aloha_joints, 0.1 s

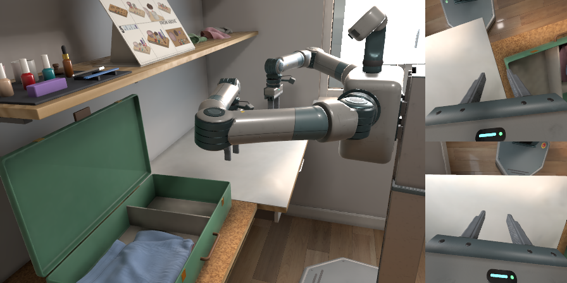R joints 101 47 -92 126 -80 91 -101, 480 -211 212, 0 0 -100, 0 100 0, 61. L joints 96 48 -86 123 97 -95 76, 497 217 209, 0 1 -100, 0 100 1, 61. Torso joints 689. Base. Camera -37 1250 738, 48 -79 -38, -87 -49 -7
[1.670, 0.831, -1.502, 2.153, 1.701, -1.659, 1.332, 0.47, 1.763, 0.828, -1.601, 2.204, -1.404, 1.585, -1.770, 0.48, 0.689, 0.000, 0.000, 0.000]

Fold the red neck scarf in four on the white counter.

[1.670, 0.834, -1.501, 2.154, 1.701, -1.658, 1.330, 0.47, 1.763, 0.826, -1.601, 2.204, -1.405, 1.585, -1.768, 0.48, 0.689, 0.004, -0.047, -0.015]
